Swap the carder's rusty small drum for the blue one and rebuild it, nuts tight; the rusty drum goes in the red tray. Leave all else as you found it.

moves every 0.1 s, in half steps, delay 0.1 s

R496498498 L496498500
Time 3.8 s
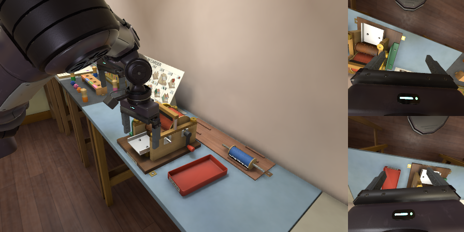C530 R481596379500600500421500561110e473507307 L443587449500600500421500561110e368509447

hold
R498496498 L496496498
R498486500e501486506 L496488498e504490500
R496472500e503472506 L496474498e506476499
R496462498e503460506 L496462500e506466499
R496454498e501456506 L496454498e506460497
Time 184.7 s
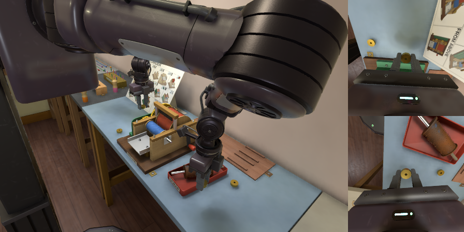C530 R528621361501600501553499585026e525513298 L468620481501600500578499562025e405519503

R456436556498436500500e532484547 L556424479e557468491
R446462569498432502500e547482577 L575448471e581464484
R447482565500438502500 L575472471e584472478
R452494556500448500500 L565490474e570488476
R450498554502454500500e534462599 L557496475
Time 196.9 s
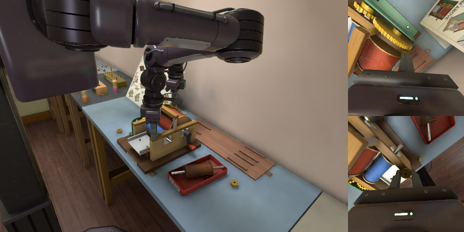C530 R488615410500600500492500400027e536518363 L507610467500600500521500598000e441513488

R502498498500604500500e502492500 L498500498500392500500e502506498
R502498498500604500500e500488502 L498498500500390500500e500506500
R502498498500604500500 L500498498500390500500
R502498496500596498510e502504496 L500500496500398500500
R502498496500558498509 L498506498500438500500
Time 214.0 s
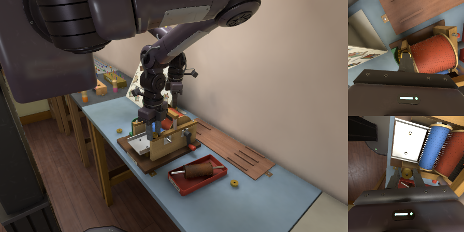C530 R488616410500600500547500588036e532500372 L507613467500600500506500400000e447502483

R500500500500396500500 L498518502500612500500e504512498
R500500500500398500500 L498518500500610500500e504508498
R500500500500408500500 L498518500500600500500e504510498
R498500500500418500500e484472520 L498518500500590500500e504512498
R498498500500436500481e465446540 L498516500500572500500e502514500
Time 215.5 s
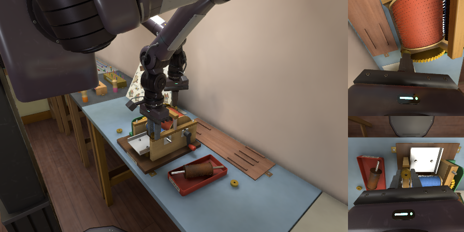C530 R488616410500600500431500573025e526489380 L507611467500600500406500467000e446501484

L498500498500392500500
L498500498500390500500
L498500496500392500500
L498498498502392500500
L498498498502390500500
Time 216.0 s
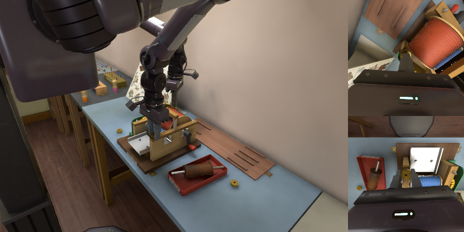C530 R488616410500600500432500573025e526489380 L507611467500600500480500402000e443509487

L500500498500390500500
L500500498500392500500e500516498
L498500498500392500500e502506498
L500498496500390500500e505496495
L498498496500390500500
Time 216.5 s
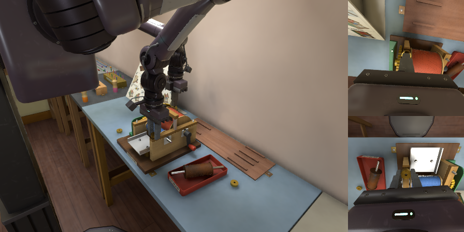C530 R488616410500600500432500573025e526489380 L507611467500600500574500433000e441514488

L498498496500392500500e502504498
L498500498500392500500e507498495
L500498498500392500500e507496495
L498500498500390500500e504500498
L498498498500390500500e504506498
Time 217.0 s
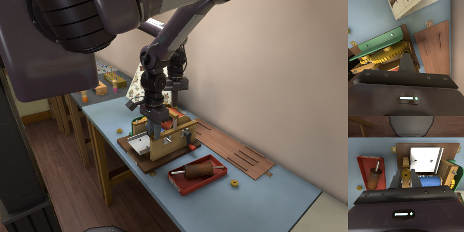C530 R488616410500600500432500573025e526489380 L507611467500600500595500531000e441514488

L498498498500392500500e502504498
L498500498500392500500e502506498
L500498496500390500500
L500498496500390500500
L498500498500392500500e505508495
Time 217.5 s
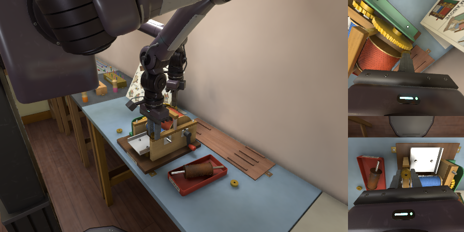C530 R488616410500600500432500573025e526489379 L507611467500600500521500598000e441516488

L498500498500392500500
L500496498500390500500e498512498
L498500498500390500500
L498500498500398500500
L496508498500438500500
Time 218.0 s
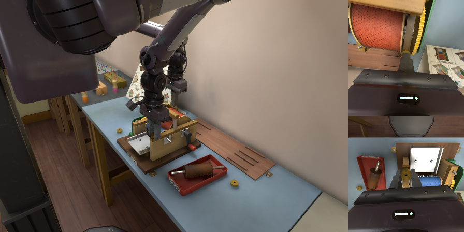C530 R488616410500600500432500573025e526489379 L507611467500600500426500568000e440520488

L498516498500480500500
L498520498
L498524498
L498526498
R500500498498506500500 L498526498500508500500
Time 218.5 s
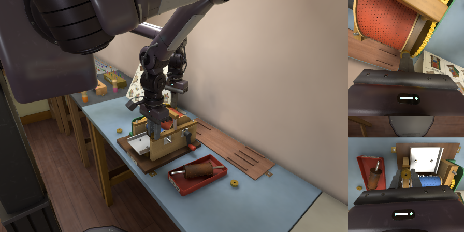C530 R488616410500600501432500573025e526489380 L506613467500600500415500553000e440523488

R500500498498544500500e504508498 L498526498500546500500
R500500498498584500500 L498526498500588500500
R500500498498600500500e525540473 L498526498500608500500e509484495
R500500498500602500500e535566456 L498526498500612500500e513480492
R500500496500604500500e531568458 L496526498500612500500e509484495
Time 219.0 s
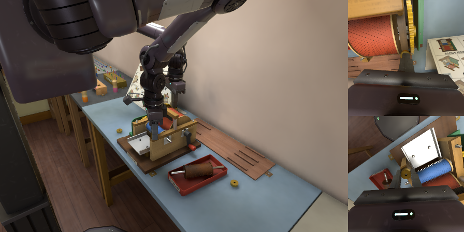C530 R488616410501600500487500599025e529494376 L507613467500600500465500594000e441519488

R500500496500604502500 L496526498500612500500e511486493
R500500496500604502500 L494526499500612500500e511486493
R500500496500604502500 L494526499500612500500
R500500496500604500500 L494526499502612500500
R500500496498604500500 L492526499502612500500
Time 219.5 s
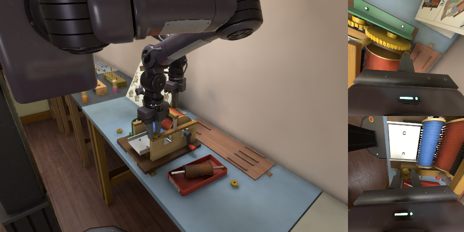C530 R488616410500600500575499566025e534507369 L507613467500600500563500578000e443512486

R500500496498604500500 L492526501500612500500
R500500496500604502500 L492526501500612502500
R500500496500604502500e504514485 L492526501500612500500
R500500496498602500500e503504496 L494526503500612500500
R500500496498604502500 L494526503500612500500e511500489
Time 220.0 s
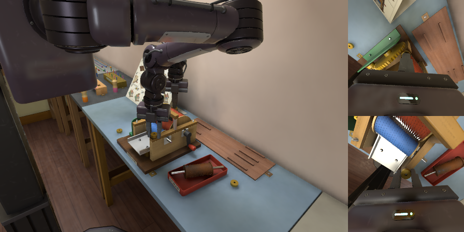C530 R488616410501600501596500473025e536513365 L507613467500600499599500484000e446504484

R500500496498604502500 L498526502500612500500e505514495
R498500496498604502500 L498526500500612500500e504520498
R498500496498606502500 L498526500500612500500e504512500
R500500496498608502500 L496526498500612500500e506510497
R500500498500610500500e500502498 L496526500500614500500e502516498
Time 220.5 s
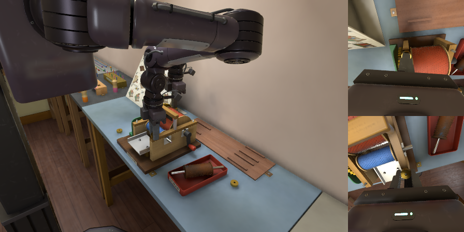C530 R488616410500600500534500406027e536518362 L507613467500600500537500407000e447502483

R504500498500612500500e500498500 L494526503500614500500e502518500
R503500496498610500500 L494526503500612500500e504512498
R502500496498608500500e500508496 L496526502500612500500e502516498
R502500496498608500500e500494504 L498526502500614500500e504516498
R500500496498608500500e500492504 L496526502500614500500e502514496
